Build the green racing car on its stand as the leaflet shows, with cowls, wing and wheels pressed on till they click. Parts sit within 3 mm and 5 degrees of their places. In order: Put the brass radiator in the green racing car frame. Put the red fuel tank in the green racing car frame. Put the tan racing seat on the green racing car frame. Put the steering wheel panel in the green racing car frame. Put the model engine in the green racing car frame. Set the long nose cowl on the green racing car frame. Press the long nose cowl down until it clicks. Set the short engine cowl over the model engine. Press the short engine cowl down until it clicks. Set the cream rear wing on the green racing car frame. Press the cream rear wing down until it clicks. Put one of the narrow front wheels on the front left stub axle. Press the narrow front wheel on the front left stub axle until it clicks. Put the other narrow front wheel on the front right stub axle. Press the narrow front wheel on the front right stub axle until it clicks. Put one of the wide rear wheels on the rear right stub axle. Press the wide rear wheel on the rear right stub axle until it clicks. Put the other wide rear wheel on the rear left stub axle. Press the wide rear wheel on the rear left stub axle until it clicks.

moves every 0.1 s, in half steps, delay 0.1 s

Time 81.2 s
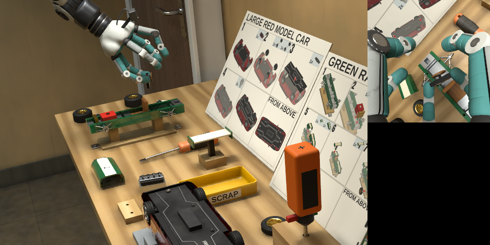C522 R471610617571570495430571493066t500459646i539487646m524533647r476533647l461488646e384495560

B500499500
B500496500
B500494500
Rm494500499 B500494500
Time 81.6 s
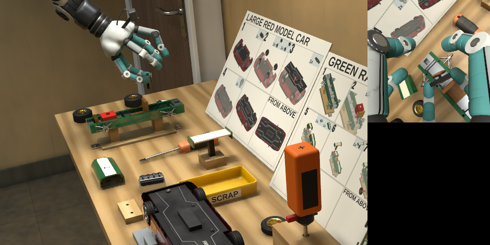C522 R471610617571570495430571493066t500459646i539487646m524533647r476533647l461488646e385495559

B500496500
hold
hold
hold
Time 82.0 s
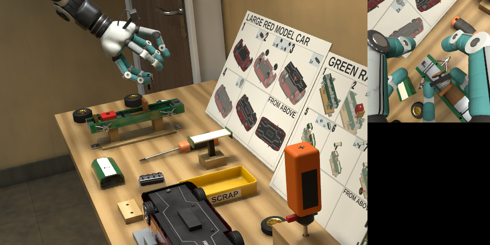C522 R471610615571570495430571493066t500459646i539487646m524533647r476533647l461488646e385495558

hold
hold
R482506496504490501500m494499499r507498499
R464514495506478500500
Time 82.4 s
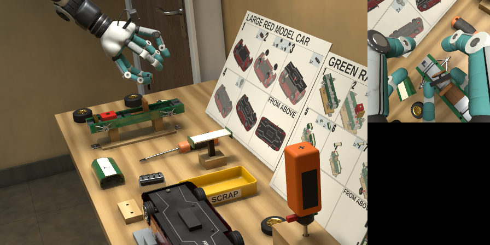C522 R471611615571570496430571493066t500459646i539487646m524533647r476533647l461488646e385495558

R454518493509470499500
R447522494511466499500
R437530492509472499500
R430536494507480498500
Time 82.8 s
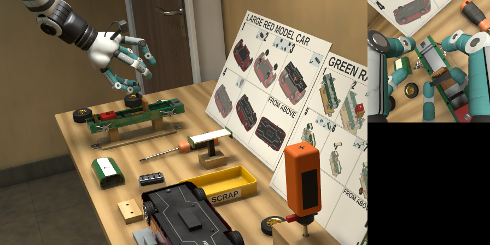C522 R460615615571569516433572482066t500459646i539487646m524533647r476533647l461488646e381493552

R450536499504488499500
R476532496502494501500
R492520498r506499499
hold
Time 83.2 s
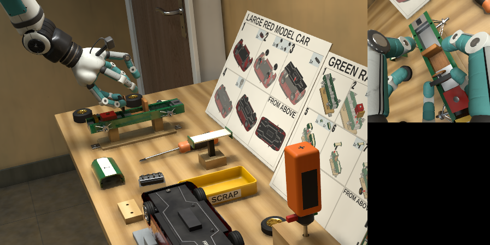C522 R451623615569568523435573478066t500459646i539487646m524533647r476533647l461488646e380493554

R499498497
hold
hold
R501500498
R503504499m493499499
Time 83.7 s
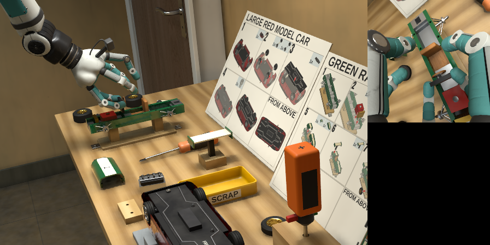C522 R451623615569568523435573479066t500459646i539487646m524533647r476533647l461488646e381493555

R505510497
R503514497
R501514498
R498512499r506500498
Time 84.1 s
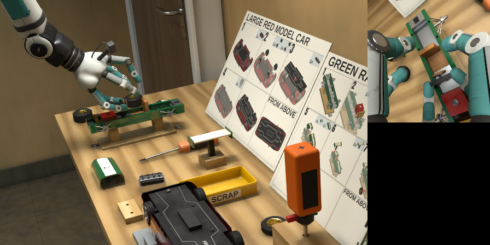C522 R452626615569568523435573478066t500459646i539487646m524533647r476533647l461488646e382494557

R499512497
R499512497
R499512497m493498499
R499506497r506499499
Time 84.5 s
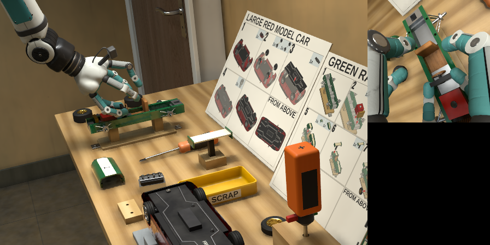C522 R452629615569568523435573479066t500459646i539487646m524533647r476533646l461488646e384496559

hold
hold
R501496498t500499500i501500500m494500498r506500499l499499500
R503494499t500498500i502499500m495501498r505501499l498499500
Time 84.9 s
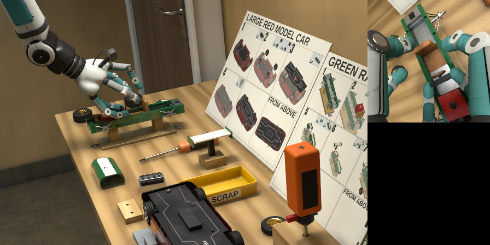C522 R452630615569568523435573479066t500459646i539487646m524533647r476534646l461488646e384496560

R503494499t500495500i505498500m498504499r503504500l495498500
R503494499t500498500i502499500m496502499r504502500l498499500
R503494499t500496500i504499500m499504500r502504500l496499500
R503494499t500496500i505499500m500505500r500505500l496499500
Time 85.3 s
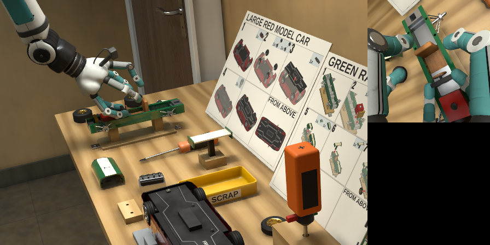C522 R453629615569568523435573479072t500455646i542486647m524536646r475536646l458486646e384496560

R501494498t500496500m501505500r499505500
Rm502503500
Rm502502500r499502500
Rm502500500r498500500
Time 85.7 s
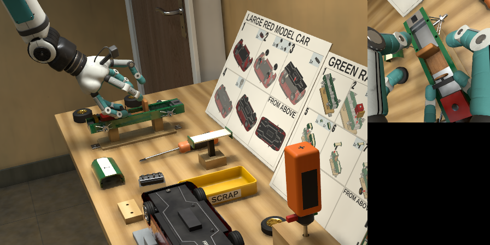C522 R453628615569568524435573479081t500452646i546485647m526541646r474541647l454485646e384496559

Rm502499500r497498500
Rm502498500
R499486497
R499464496500502500500m501500500
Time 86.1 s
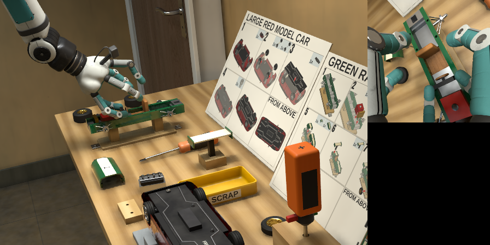C522 R453628615569568523435573478083t500451646i547485647m528541646r471540647l454485646e384496559

R501462484499510502500i499500500
R501478465498522506500t500502500i497501500m498497500r502497500l503501500
R504496442499538510500i498500500m499499500r501499500l501500500
R507508420498554512500i498501500m499498500r502498500l502501500
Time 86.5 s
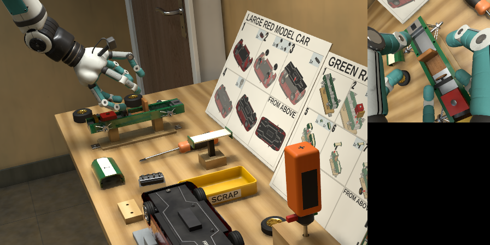C522 R453622611570570517432572484082t500452646i546485647m529540646r471539647l454485646e381493554

R510516402497566516500i499500500r500499500l500500501
R512520390498574520500i501500500
R512518386499576523500i501500500
R512516384501578523500l500500499
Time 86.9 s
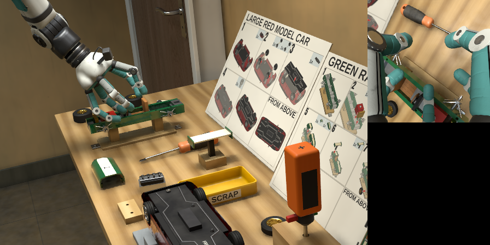C522 R455626591561578485424563517078t500453647i544486647m528538646r472538647l455486647e383493553

R513514387505578525500l500500499
R515514389509578524500
R515512394514578523500
R514512397515576524500
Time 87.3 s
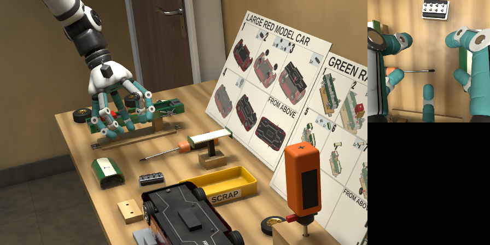C522 R457629566530588462437548561078t500453647i545486647m528538646r472538647l455486646e391494549

R513512401520576523500
R512512405520576521500
R507516418522570522500
R506520437525564521500
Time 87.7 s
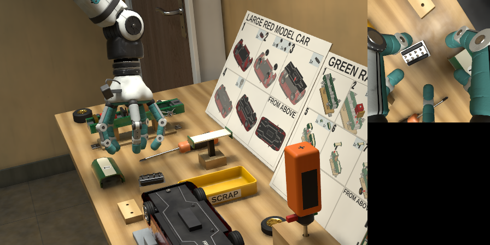C522 R459633545492595469477528593078t500453647i545486647m528538646r472538647l455486646e401497541

R503520457524552518500
R500518475517536514500
R497510489510520507500
R499502497504508501500
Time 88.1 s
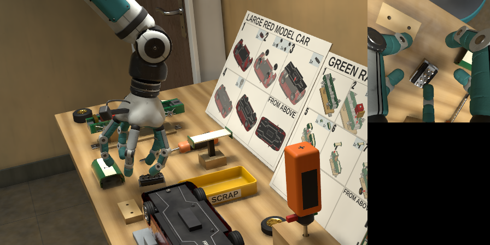C522 R460637535471595493512511599078t500453647i545486647m528538646r472538647l455486646e411501532

R498500499500502500500
hold
hold
R497502510
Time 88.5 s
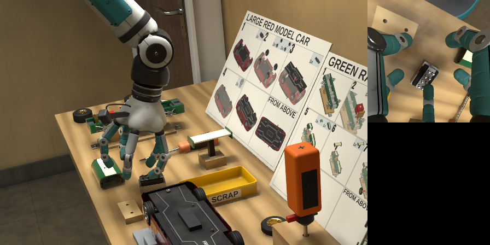C522 R460638535469595496516510598078t500453647i545486647m528538646r472538647l455486646e412502532

R493508527500498500500
R492518531
R495526523
R496530511
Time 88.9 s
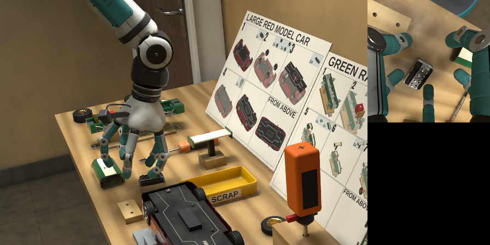C522 R459640540469595495515510598078t500453647i545486647m528538646r472538647l455486646e413502534

R499532504r501500500
R501524498t500503500i497501500m498498500r502498500l503501500
R501510498t500502500
R503502499i499500500m499499500r501499500l501500500
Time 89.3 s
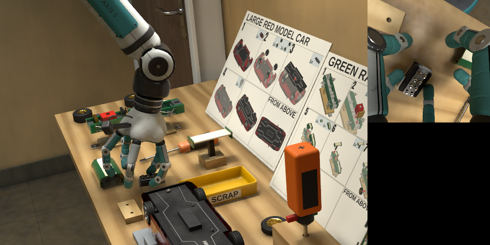C522 R459647542469595495515510598077t500454647i545486647m528538646r473537647l456486646e417506535

R503500499t500503500i497501500m498497500r502497500l503501500
R504500499t500505500i495501500m497496500r503496500l504501500
R504500499r503496500
Rt500501500i499500500m500499500r500499500l501500500
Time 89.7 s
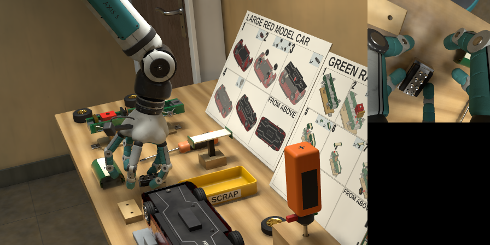C522 R460647542469595495515510598069t500458646i541487647m525535646r475535647l459487646e418506535

Rt500501499i498501499m499498499r502497499l502501499
hold
Rt500502500i497501500m498498500l503501500
hold
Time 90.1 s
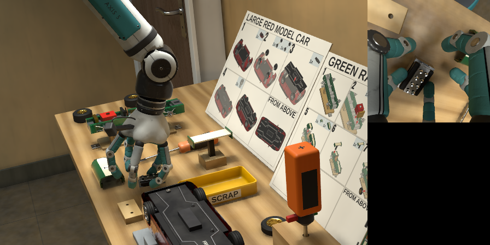C522 R460647542469595495515510598064t500460646i538488646m524532646r477533646l461487646e419506535

hold
hold
Ri501500500r499499500l501501500
R500488500
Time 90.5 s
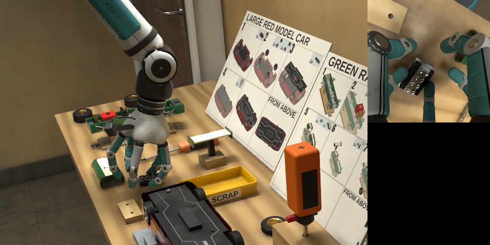C522 R460647542469595495515510598062t500461646i536488646m522531646r478532646l463487646e419506535

R499466502l501502500
R500444515500498500500r500499500
R500430540500494500500
R503432570500492500500r500498500l501502500
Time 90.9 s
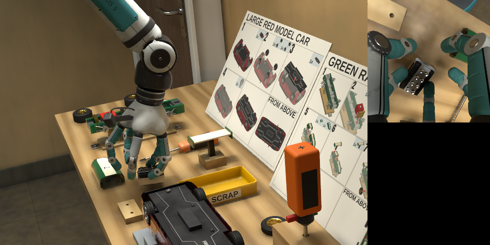C522 R460641543470595495515510598062t500461646i537488646m522531646r477533646l462487647e414503535

R506446599500494500500
R507460616502494501500l501502500
R507468622502492501500m501501501r500497501
R506472624502492501500
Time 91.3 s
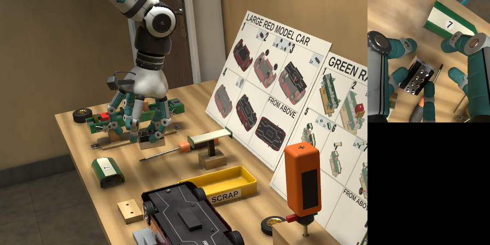C522 R462629564470595493509510599062t500461646i537488646m522531646r477533647l462487647e409501543

R506472624502494501500l502503499
R507472622502494501500r500497499
R507472622502494501500
R506474618502494501500r500496498
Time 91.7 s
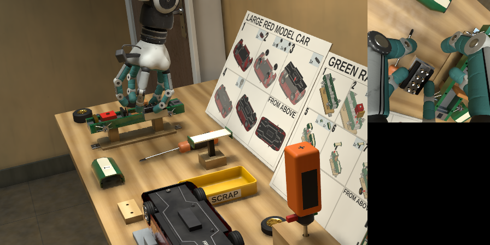C522 R463623591470595491504510599063t500461646i537488646m523532647r477532648l463488647e410505554

R505476607502494501500
R504490585503496499500
R503518556503496499500
R502538528500496500500
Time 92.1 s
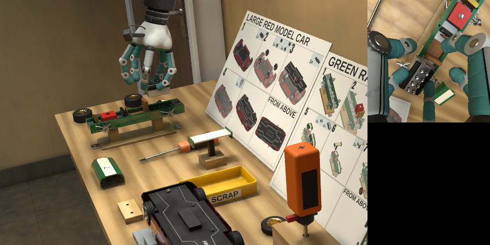C522 R465619615471595490499510600062t500461646i537488646m523532647r478532647l463488647e412511565

R501542511r499496499
R499532502503498499500
R499516497l502503499
hold
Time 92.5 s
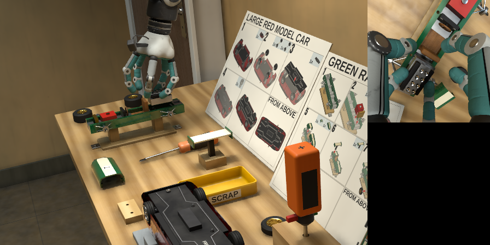C522 R465627619471595490497510599062t500461646i537488646m523532647r477532646l463487647e415517569

hold
R499502497497500501500
R498510499496498501500
R498516499496498501500
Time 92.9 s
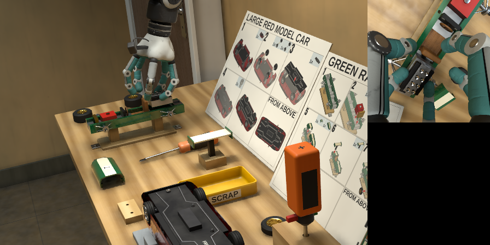C522 R465628619471595489497510599062t500461646i537488646m523532647r477532646l463488646e415517569

R499516497l503504500
R499514497
R499512497
R499508497
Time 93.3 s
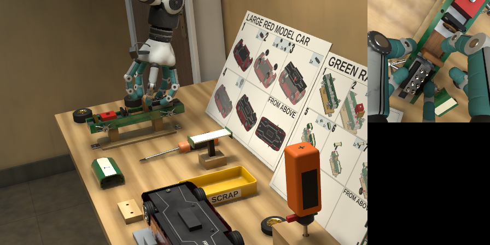C522 R465632619470595487496512599062t500461646i537488646m523532647r477532646l463488647e417520571

Rr499496500
Rl502504499
hold
Rt500498500i502499500m501501499r497497499l500504498
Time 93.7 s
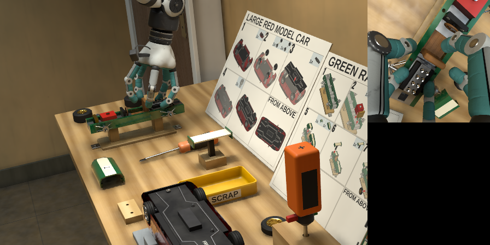C522 R465633619470595487496512599062t500461646i537488646m523532647r478532647l463488647e417520571

R497496497t500497500r496498499l499503498
R495496496m501501500
R495494496t500496500i504499500m502503500r495501500l497502499
R495494496t500498500i502499500
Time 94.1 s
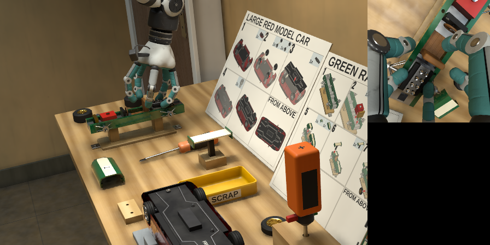C522 R465633619470595487496512599066t500459646i539488646m524533646r475533646l461488646e417520571

R493496496t500495500i505498500m503504500r495503500l495500500
R493496496r496503500l495499500
Rm502503500r497503500
Rr500502500l499498500
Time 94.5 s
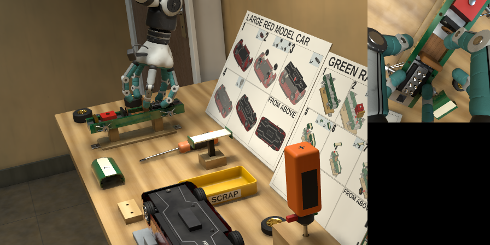C522 R463632619470595487496512599076t500454646i543486646m527536646r471536646l456488646e416519571

Rr502501500l500498501
Rr503501500l501498501
R499494497
R499476497
R497460495501504498500t500498500i502499500m501502500r499502500l498499500
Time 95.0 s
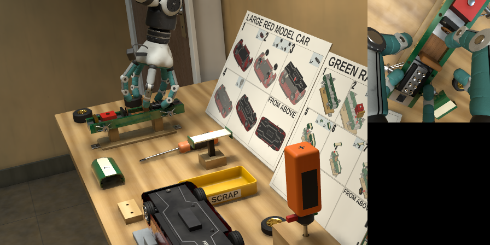C522 R463632619470595487496512599079t500453646i544486646m528538646r472538647l455486647e416519571

R492466480501518496500t500494500i506498500m503504500r497504500l495498500
R484484463503534497500t500491500i509497500m505507500r495507500l492497500
R480500445504550495500t500489500i511497500m506509500r494509500l490497500
R474508431504564493500t500489500i511497500m507509500r493509500l489497500
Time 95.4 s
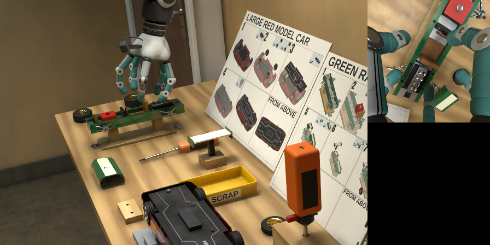C522 R462626615471595492509511599088t500448646i549484647m530542646r470542647l451484647e412512566

R467508420504572495500t500490500i510497500m507509500r493509500l489497500
R464508411505576497500
R463508406508576502500
R464510404509576505500
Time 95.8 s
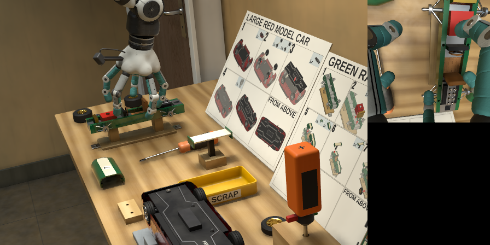C522 R456628599475596510559507581113t500435646i561480647m538552647r462552647l439480647e405501552

R463514406508576507500
R462518408509572511500
R467520420509564511500
R473520434509552511500
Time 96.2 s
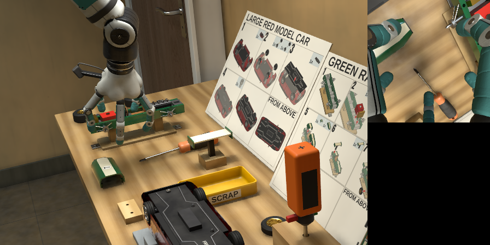C522 R448632579481594530593507536116t500434646i562480647m539553646r461553647l437480647e398495539

R478516451505538510500
R485510468503524505500
R493504483501512503500
hold
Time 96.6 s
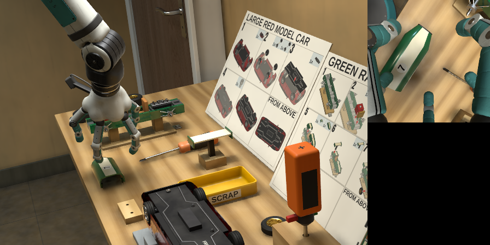C522 R443635569486591539599512506116t500434646i562480647m539553646r461553647l437480647e397494533

hold
hold
R484504512
R470510522
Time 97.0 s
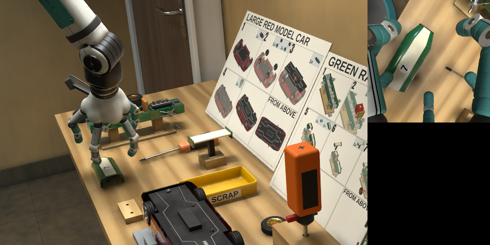C522 R443636568486591540599513504116t500434646i562480647m539553646r461553647l437480647e397494533

R465516524
R470520520
R482530511
R495536503
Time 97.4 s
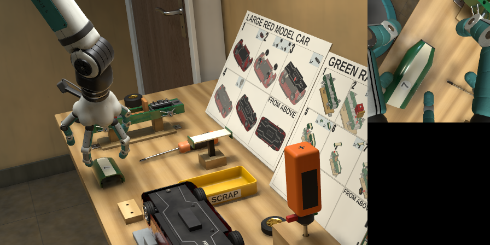C522 R437639573486591539599513504116t500434646i562480647m539553646r461553647l437480647e397494536

R501536498
R501530496t500502500i498500500m499498500r501499500l501500500
R499518496t500504500i497501500m498497500r502497500l503501500
R499506496i496501500
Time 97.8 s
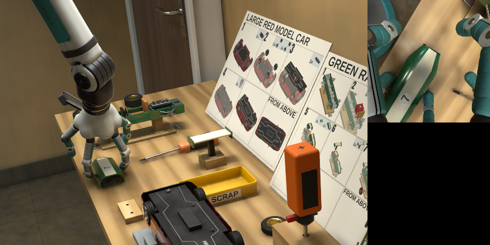C522 R436647574486591540599513505115t500435646i562480647m539553646r461553647l437480647e404498538

R500502494i498501500l502500500
R500502494t500502500i496501500m497497500r503497500l504501500
R500500494t500502500i496501500m497496500r503496500l504502500
R500500494t500503500l504502500
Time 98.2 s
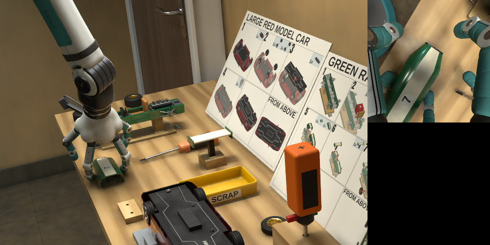C522 R437648573486591540599513505108t500438646i558481647m537550646r464550647l441480647e406498538

R499500496t500502500i497501500m498497500r502497500
Ri497501500r501497500l503501500
Rt500502500i496501500m498497500r502496500l504502500
Rt500501500i501500500m500501500r499499500l501501500
